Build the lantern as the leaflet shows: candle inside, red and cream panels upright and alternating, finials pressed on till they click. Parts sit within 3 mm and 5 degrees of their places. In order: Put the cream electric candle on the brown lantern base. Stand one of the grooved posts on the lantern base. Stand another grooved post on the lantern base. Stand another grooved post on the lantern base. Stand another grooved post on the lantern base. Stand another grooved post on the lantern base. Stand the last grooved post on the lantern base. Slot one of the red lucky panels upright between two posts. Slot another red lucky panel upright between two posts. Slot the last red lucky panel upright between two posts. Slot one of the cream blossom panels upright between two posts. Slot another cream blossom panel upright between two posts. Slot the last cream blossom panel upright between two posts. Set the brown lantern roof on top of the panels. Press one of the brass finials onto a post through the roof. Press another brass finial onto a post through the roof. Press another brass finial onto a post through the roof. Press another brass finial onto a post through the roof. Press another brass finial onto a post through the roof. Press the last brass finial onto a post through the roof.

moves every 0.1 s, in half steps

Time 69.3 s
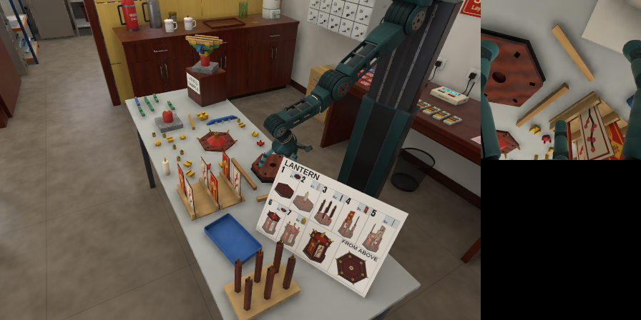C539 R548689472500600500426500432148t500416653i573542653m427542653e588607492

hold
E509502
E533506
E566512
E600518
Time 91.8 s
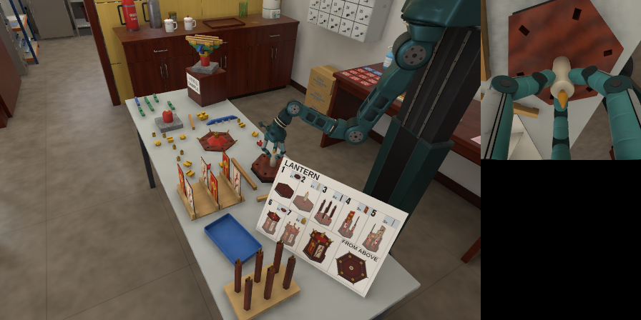C539 R544701510501600500597499523021t500484652i517510652m482510652e622658495

R500510500i469485479m531483478
R500510500i469485479m531483478
R502510500i469485479m531483478
R502508500i469485479m531483478
Ri469485479m531483478
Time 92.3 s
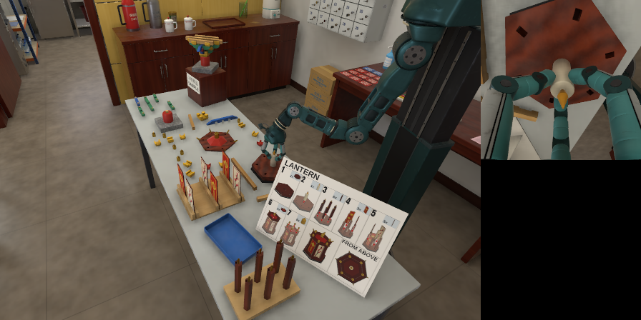C539 R544703510501600500597499523021t500484652i517510652m482510651e623658495

R500502500i469485479m531483478
Ri469485479m531483478
Ri469485479m531483478
Rt500517491i476488486m524487485
Rt500506497i491496496m509495496
Rt500499500i501500500m499500500
R500500500t500499500
R500496500t500499500i501501500m499501500
R500484500t500498500i501501500m499501500
R500466500t500493500i504503500m496503500
R500444500t500487500i509505500m490506500
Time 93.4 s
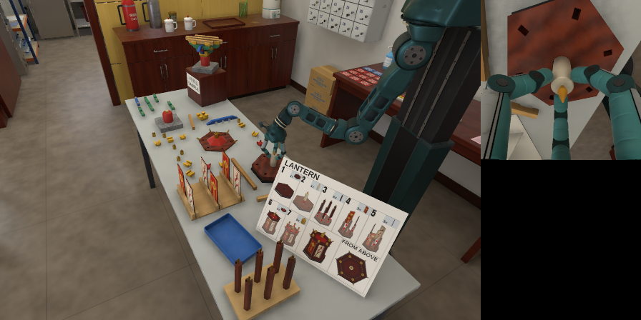C539 R544700510501600500597499523029t500479652i520512652m479512652e622658495

R498432498t500485500i511507500m488507500
R491438486500496498500m492504500
R477452467498494498500m497502500
R458460436498490498500
R443462412496486498500
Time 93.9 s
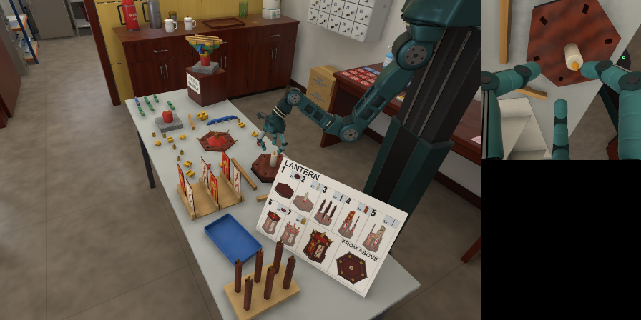C539 R540686503502600500596498527056t500464652i531518653m468518652e614655495

R434462393496484498500
R432460387496484498500
R432460385496484498500
R434460387496484498500
R440462384496482498500
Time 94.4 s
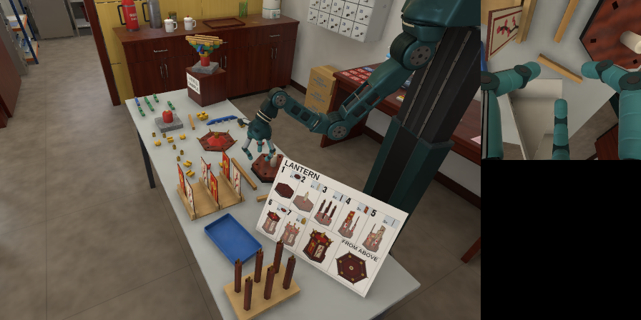C539 R523676475505600498591497540056t500464652i531518653m468518652e596646486

R451466378496482498500
R469474371498480498500
R489484365500478500500
R511492364502476504500
R525498365502476504500
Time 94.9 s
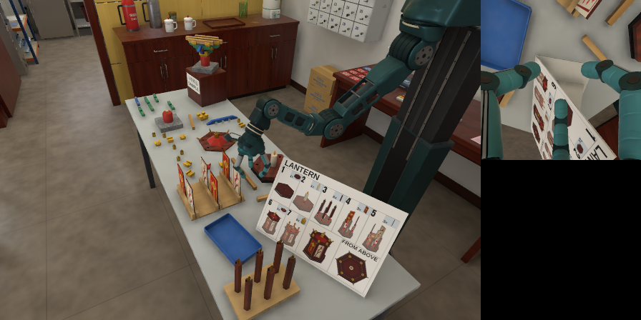C539 R516670442507600499582495557056t500464652i531518653m468518652e586636471

R533500365500476504500
R533500365500476504500
R535502367500476504500
R537500367500476504500
R541500369498476504500
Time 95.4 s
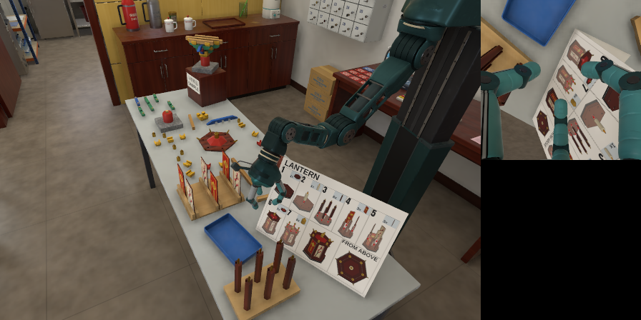C539 R525671407504600501568497573056t500464652i531518653m468518652e589631454

R541498371498476504500
R538498383498478504500
R534498401498482504500
R525498431498488504500
R516498457498492502500
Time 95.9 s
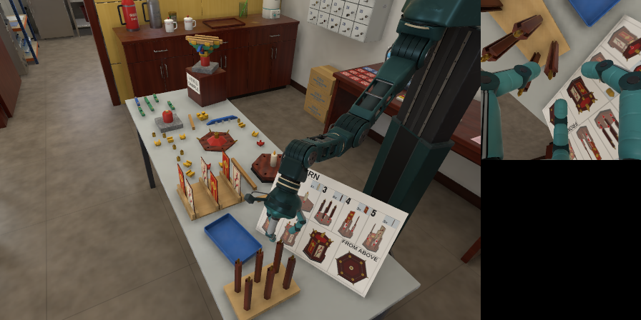C539 R534670380500600501555499584056t500464652i531518653m468518652e591621439

R507500480
hold
R500500502
hold
R500502502t500502500i498499500m502499500
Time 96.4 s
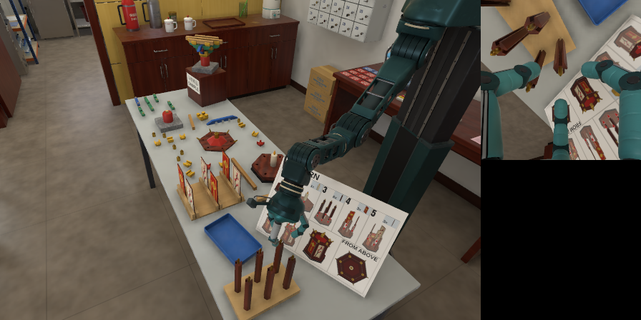C539 R535670377500600500553500585056t500464652i531518653m468518652e591620438

R502512500t500508500i493496500m507496500
R502526500t500511500i490494500m510494500
R502548500t500511500i489494500m510494500
R500564500t500512500i489494500m510494500
R500558500t500511500i489494500m510494500
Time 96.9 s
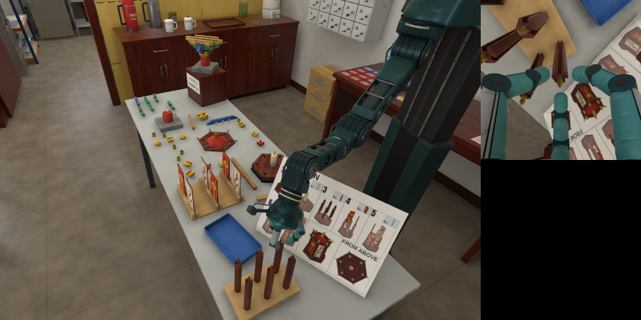C539 R536679377501600500553499585029t500478652i520511653m480512652e592621438

R500540500t500511500i490494500m510494500
R500522500t500503499i494497498m505497498
R502512500t500511494i484491490m515491491
R500506500t500520487i474485480m525485481
Rt500523486i471483477m529483478
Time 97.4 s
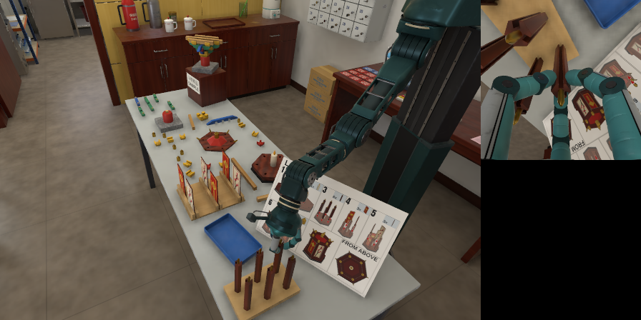C539 R536685377500600500553500585014t500485652i513507652m486508652e592621438

hold
hold
hold
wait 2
R500484500
R500464502
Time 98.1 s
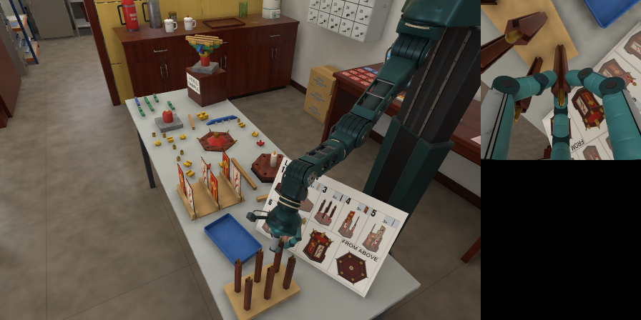C539 R536683377500600500553500585013t500486651i513507652m486508652e592621438

R498438510
R495428528
R490440562
R485462591
R482482609
